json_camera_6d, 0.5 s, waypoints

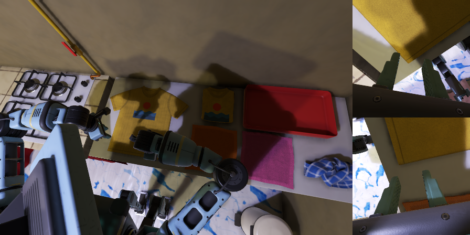R -91 160 786, 11 35 93, 17 -93 33, 36. L -337 73 783, 11 35 93, 47 81 -36, 36. Base. Camera 898, -11 -35 -93
{"right": {"position": [-0.091, 0.160, 0.786], "rotation": [-0.980, -0.119, 0.159, 0.166, -0.930, 0.327], "gripper": 0.036}, "left": {"position": [-0.337, 0.073, 0.783], "rotation": [0.876, -0.477, 0.074, 0.469, 0.806, -0.360], "gripper": 0.036}, "base": [0.000, 0.000, 0.000]}

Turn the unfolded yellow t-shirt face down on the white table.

{"right": {"position": [-0.093, 0.179, 0.836], "rotation": [-0.980, -0.119, 0.159, 0.166, -0.930, 0.328], "gripper": 0.036}, "left": {"position": [-0.382, 0.132, 0.867], "rotation": [0.992, 0.024, -0.123, -0.066, 0.936, -0.347], "gripper": 0.036}, "base": [0.000, 0.000, 0.000]}
